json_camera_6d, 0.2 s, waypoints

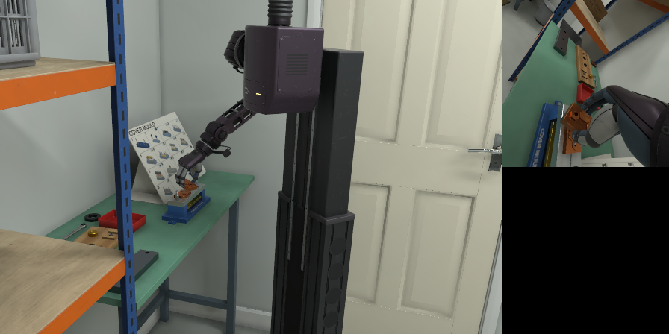R -215 53 1626, -22 90 38, -70 12 -70, 33, tips 12 17 104, 20 62 105, 5 62 106, -8 36 47, -18 35 43. Base. Camera 663, 4 -95 -30
{"arm": {"position": [-0.215, 0.053, 1.626], "rotation": [0.674, 0.425, -0.605, -0.704, 0.121, -0.700], "gripper": 0.033, "thumb": [0.012, 0.017, 0.104], "index": [0.020, 0.062, 0.105], "middle": [0.005, 0.062, 0.106], "ring": [-0.008, 0.036, 0.047], "little": [-0.018, 0.035, 0.043]}, "base": [0.000, 0.000, 0.000]}

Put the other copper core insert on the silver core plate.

{"arm": {"position": [-0.214, 0.051, 1.639], "rotation": [0.563, 0.433, -0.704, -0.800, 0.073, -0.595], "gripper": 0.018, "thumb": [0.013, 0.035, 0.099], "index": [0.019, 0.053, 0.103], "middle": [0.005, 0.053, 0.102], "ring": [-0.008, 0.036, 0.047], "little": [-0.018, 0.035, 0.043]}, "base": [0.000, 0.000, 0.000]}
